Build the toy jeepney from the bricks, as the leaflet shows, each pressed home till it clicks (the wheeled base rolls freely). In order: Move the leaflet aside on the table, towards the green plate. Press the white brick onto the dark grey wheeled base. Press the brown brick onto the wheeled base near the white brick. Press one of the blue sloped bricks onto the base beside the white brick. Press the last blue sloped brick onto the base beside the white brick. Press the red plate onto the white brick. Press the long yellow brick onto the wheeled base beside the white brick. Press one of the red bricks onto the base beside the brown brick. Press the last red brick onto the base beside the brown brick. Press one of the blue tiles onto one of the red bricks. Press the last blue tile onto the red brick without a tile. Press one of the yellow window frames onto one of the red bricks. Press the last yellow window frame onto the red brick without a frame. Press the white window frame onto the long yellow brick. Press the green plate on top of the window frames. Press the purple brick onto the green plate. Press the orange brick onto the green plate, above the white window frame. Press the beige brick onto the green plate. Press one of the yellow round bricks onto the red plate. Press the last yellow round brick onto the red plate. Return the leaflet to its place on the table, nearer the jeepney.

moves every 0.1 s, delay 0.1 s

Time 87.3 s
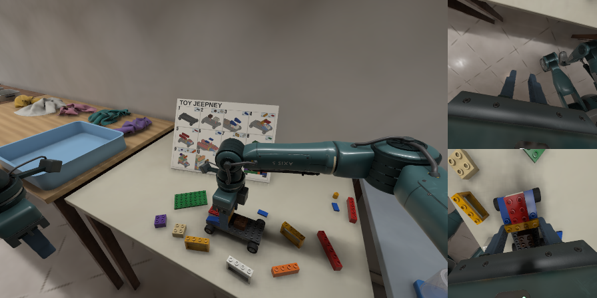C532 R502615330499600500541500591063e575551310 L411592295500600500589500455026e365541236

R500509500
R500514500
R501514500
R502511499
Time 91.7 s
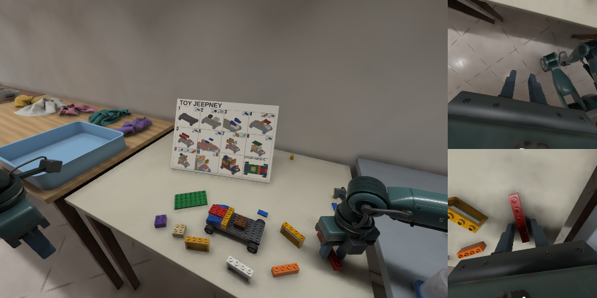C532 R568625309500600500600500501032e627551266 L411592295500600500589500455026e365541236

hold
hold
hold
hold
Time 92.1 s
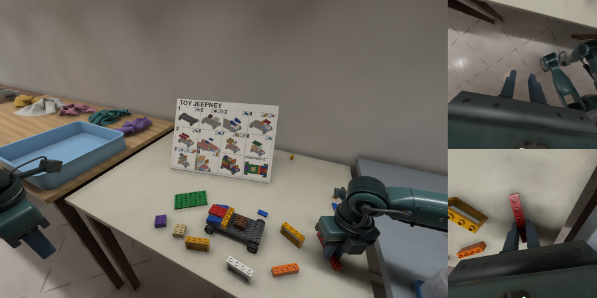C532 R568624309500600500600500501015e627551266 L411592295500600500589500455026e365541236

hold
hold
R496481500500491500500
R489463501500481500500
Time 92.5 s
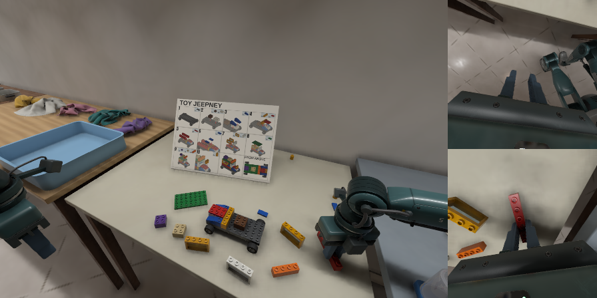C532 R567622309500600500600500506015e627551266 L411592295500600500589500455026e365541236

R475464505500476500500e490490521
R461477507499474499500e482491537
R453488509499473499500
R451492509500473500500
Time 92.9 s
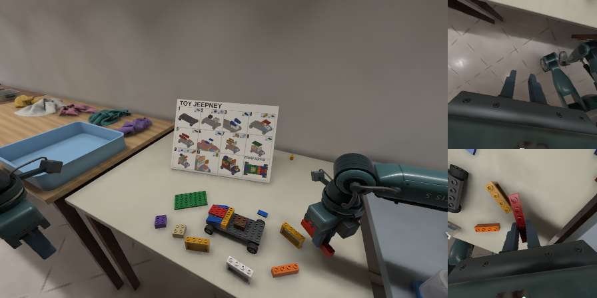C532 R553611312501600500591499542015e620548279 L411592295500600500589500455026e365541236

R451495508500473501500
R451496509500473501500
R451497509500473500500
R451497508501473500500
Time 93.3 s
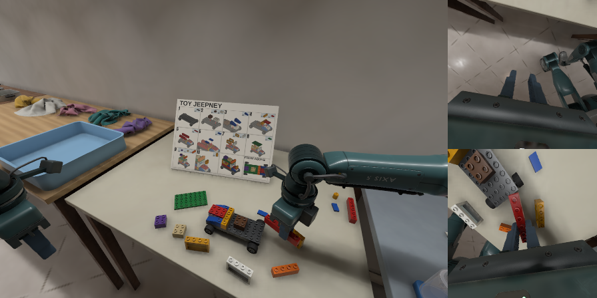C532 R532609315500600500567500574015e604548296 L411592295500600500589500455026e365541236

R451498508501476501500e457496529
R454498508500480501500e459496524
R471498505500488500500
hold
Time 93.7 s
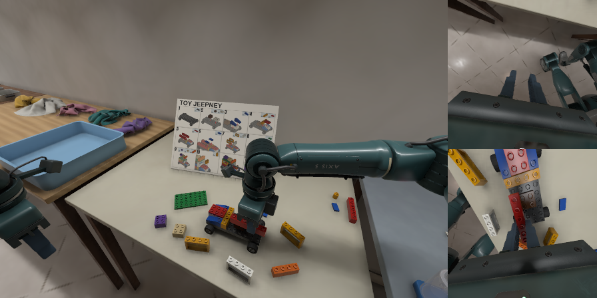C532 R515608318500600500543500590015e589547306 L411592295500600500589500455026e365540236

hold
R501500500
R500501500
R501505500500499501500
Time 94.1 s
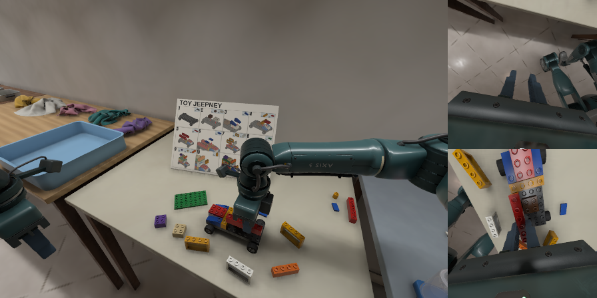C532 R514608318500600500543500590015e588547306 L411592295500600500589500455026e365541236

R502509499
R502514499500500501500
R501517500
R500513500
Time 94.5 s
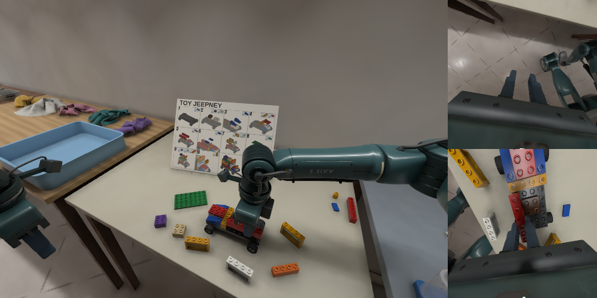C532 R515613318499600500542501591015e589550305 L411592295500600500589500455026e365541236

R500506500
hold
hold
R500500500
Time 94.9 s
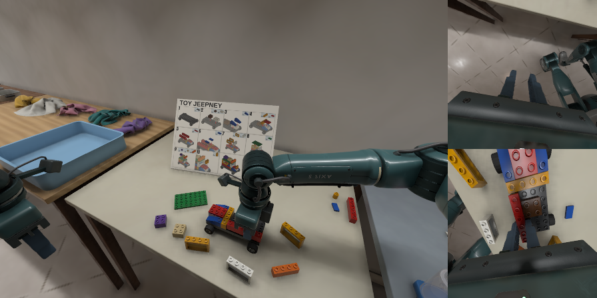C532 R515615318499600500542501591015e589550305 L411592295500600500589500455026e365541236

hold
hold
R499500501500499500500
R499501502
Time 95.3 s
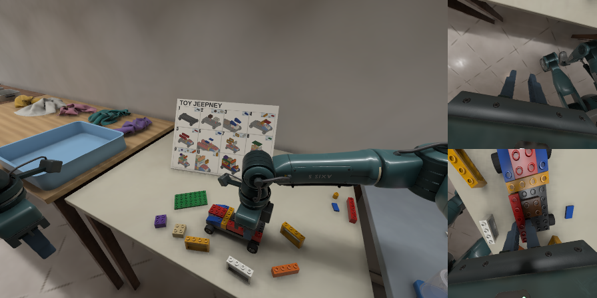C532 R515615318499600500542500591015e589550305 L411592295500600500589500455026e365541236

R499503502
R500505501
R500511500
R500515500
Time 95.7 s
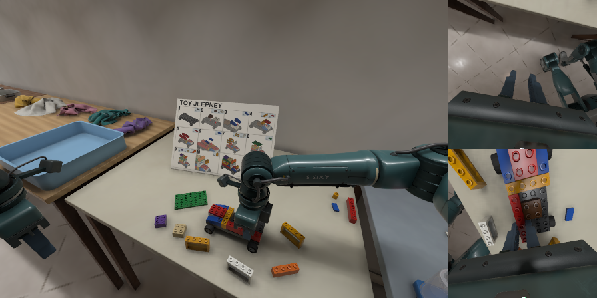C532 R514616319498600501541500591015e589551305 L411592296500600500589500455026e365541237

R502515500
hold
R502507499
R502502499500500500500
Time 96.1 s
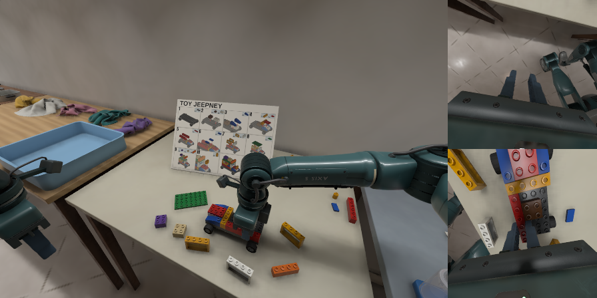C532 R514617319498600500541500591015e589552306 L411592296500600500589500455026e365541237

R502500500
R501500500
hold
hold
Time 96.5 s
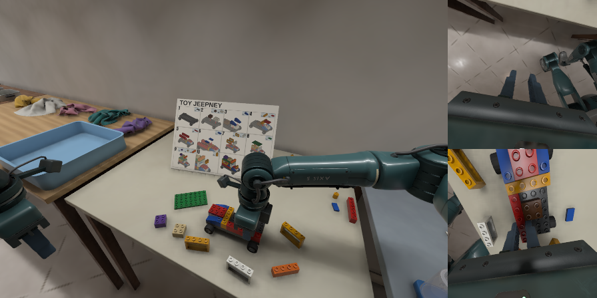C532 R515617318498600500541500591015e589551305 L411592295500600500589500455026e365541236

hold
R500500500500500500510
R500500500500500500507
hold
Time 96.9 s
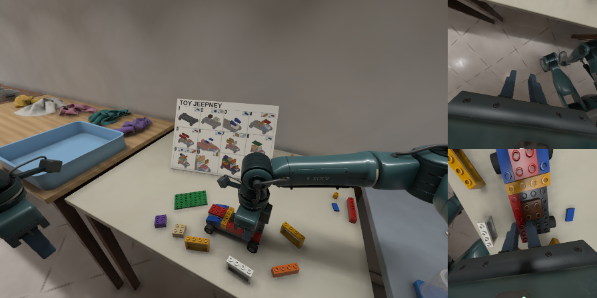C532 R515617318498600500541500591021e589551305 L411592295500600500589500455026e365541236

hold
hold
hold
R500482500
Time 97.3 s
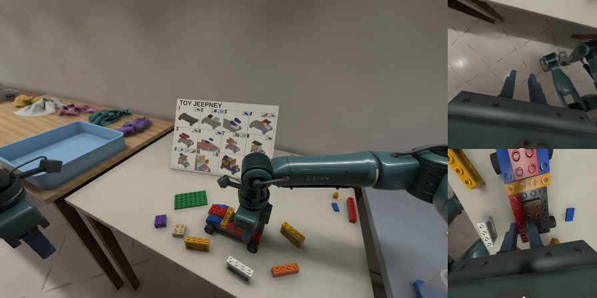C532 R515616318498600500541500591022e589551305 L411592295500600500589500455026e365541236

R503466501500502500500
R521474505500511500500
R540493510500522500504
R551503514500527500500
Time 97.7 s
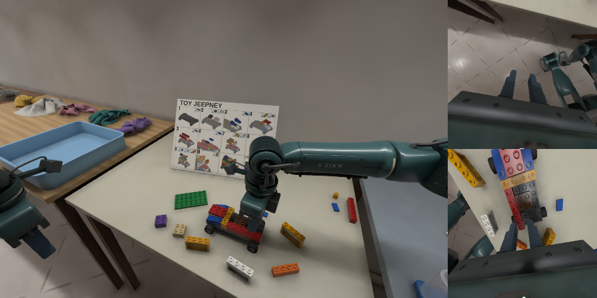C532 R523608321498600501555500583022e597547301 L411592295500600500589500455026e365541236

R552504514499528500500
R552504513499528500500e533499473
R551503513500528500500e528497474
R551503514500527499500
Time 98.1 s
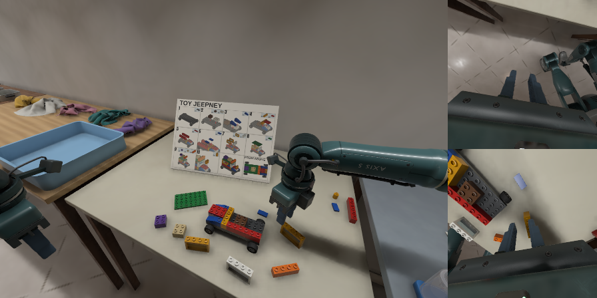C532 R545609327499600500584501554026e611548290 L411592295500600500589500455026e365541236

R551503514500527499500
R551504513500528500500
R551504513500528500500
R551504514500527500500
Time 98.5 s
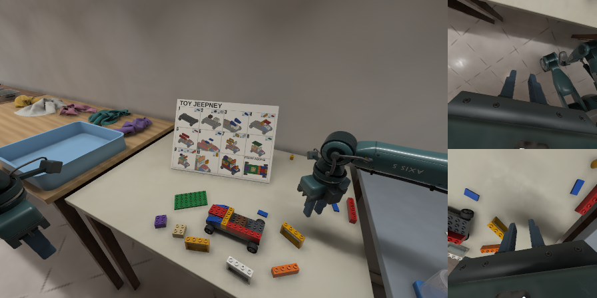C532 R566611333499600500599501516026e620548279 L411592295500600500589500455026e365541236

R551503514500527500500
R550503513500527499500
R550503513500527499500
R551503513500525500500
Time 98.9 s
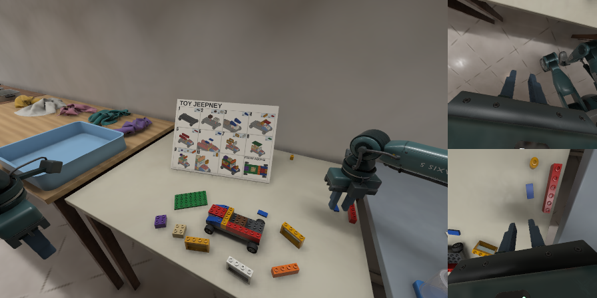C532 R588612339500600500597500476026e624549273 L411592295500600500589500455026e365541236

R548503512500521500500
R529502508500513500500e502497497
R510501503
hold
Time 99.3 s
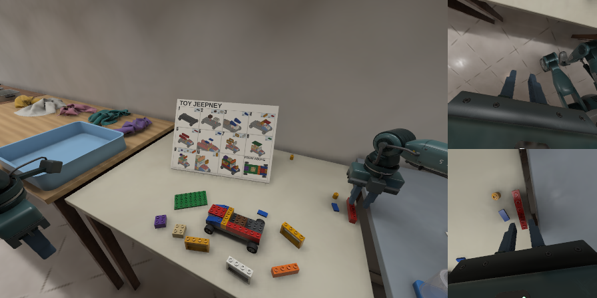C532 R601613342499600500590501457026e625548271 L411592295500600500589500455026e365541236

hold
R499516501
R499531502
R499530501
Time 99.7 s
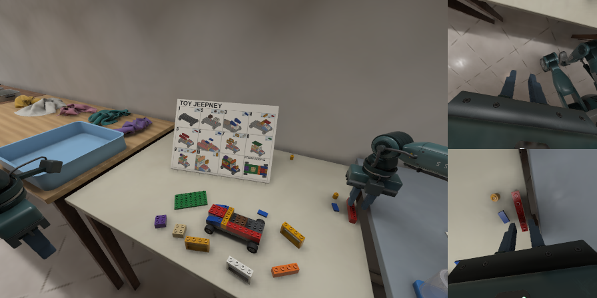C532 R601619342500600500590500457026e624550272 L411592295500600500589500455026e365541236

R500518500
R500509500
R500505500
hold
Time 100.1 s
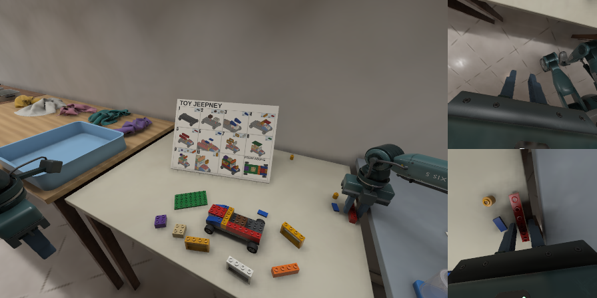C532 R601625342500600500590500457026e624551273 L411592295500600500589500455026e365541236

hold
R500500500500499500475
hold
hold
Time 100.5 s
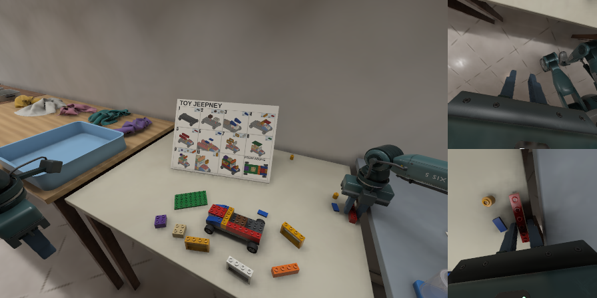C532 R601625342500600500591500458015e624551273 L411592295500600500589500455026e365541236

hold
hold
hold
R486488498500491500500
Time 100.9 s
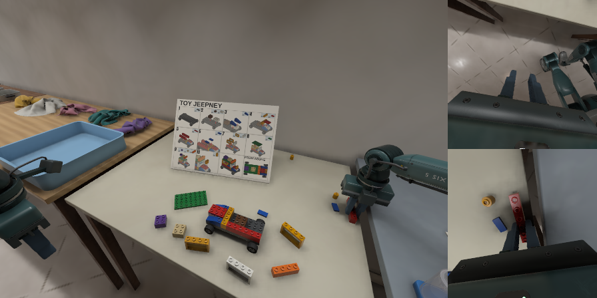C532 R601625342500600500591500458015e623551273 L411592295500600500589500455026e365541236

R470477496500481500500
R459478494500475499500
R454487493500473500500
R451492493500472500500
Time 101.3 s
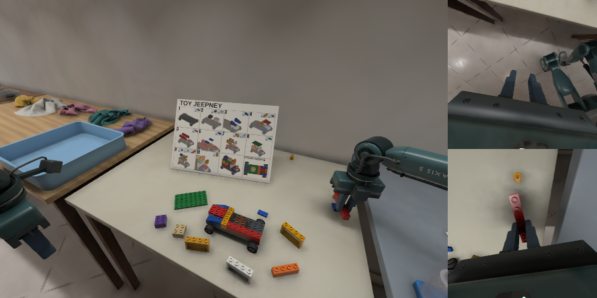C532 R585617340500600500599500489015e622550275 L411592295500600500589500455026e365541236

R450492492499471500500e488496519
R449492492499471500500e487495519
R450493492500472500500e484496522
R450494492500472500500
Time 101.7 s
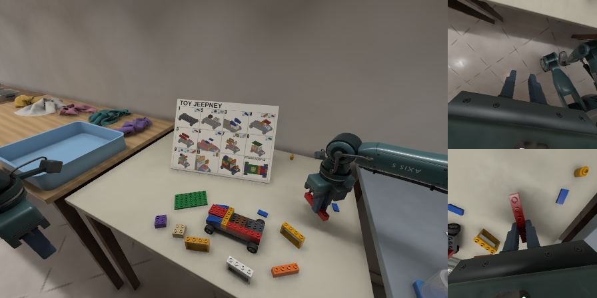C532 R564614337500600500595500531015e616548284 L411592295500600500589500455026e365541236

R450494493500472500500
R450492493500472500500
R450493493499472500500
R450493493499472501500
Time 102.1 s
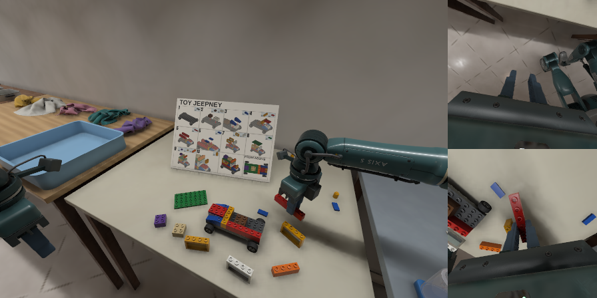C532 R543610333501600500574500567015e606547294 L411591295500600500589500455026e365540236

R450494492500472501500
R450494492500474500500
R454494493500479500500
R471496496500488500500
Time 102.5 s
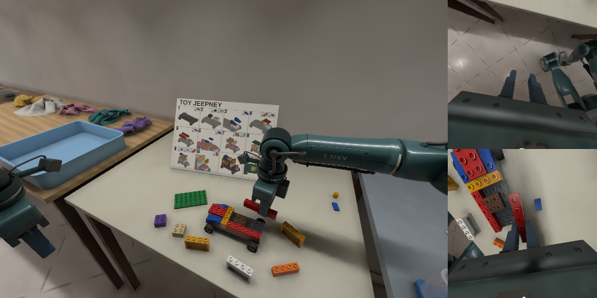C532 R522608330500600500544500590015e592547304 L411591295500600500589500455026e365540236

R489499498500495500500
hold
hold
R502505501
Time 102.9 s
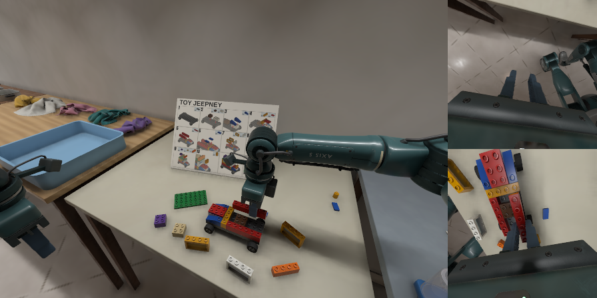C532 R519607329500600500540500592015e590547305 L411591295500600500589500455026e365540236

R503510501499500501500
R503515501
R501517501
R500513500
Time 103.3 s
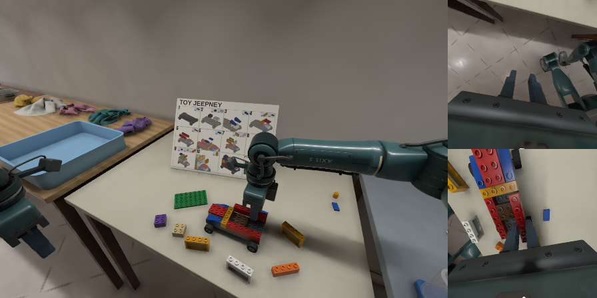C532 R520613330499600499540501592015e591550304 L411591295500600500589500455026e365540236

R500506500
hold
hold
hold
